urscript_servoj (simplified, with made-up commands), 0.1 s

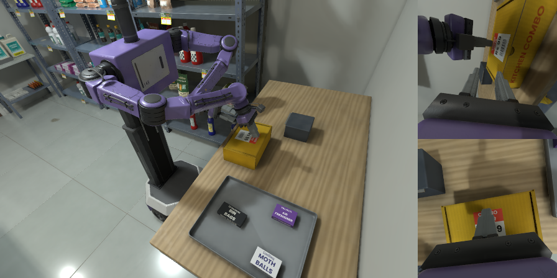R joints 82 5 84 68 37 82 44, 625 39 105, 43 1 -90, 3 -100 0, 0. L joints 82 32 56 125 -51 118 -12, 488 90 131, 97 3 -25, -25 0 -97, 36. Torso joints 820. Base. Camera 859 -629 739, -44 59 -68, 85 51 -10
right: servoj([1.4290, 0.0949, 1.4637, 1.1817, 0.6511, 1.4342, 0.7694])
right: rq_move(255)
left: servoj([1.4294, 0.5517, 0.9784, 2.1817, -0.8831, 2.0656, -0.2088])
left: rq_move(156)
set_torso([0.820])
set_base([0.000, 0.000, 0.0000])

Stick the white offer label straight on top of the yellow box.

right: servoj([1.4328, 0.1333, 1.4471, 1.2878, 0.6234, 1.4602, 0.8292])
right: rq_move(253)
left: servoj([1.5132, 0.8185, 1.0136, 2.3638, -0.6647, 1.8583, -0.2112])
left: rq_move(132)
set_base([0.000, 0.000, 0.0001])
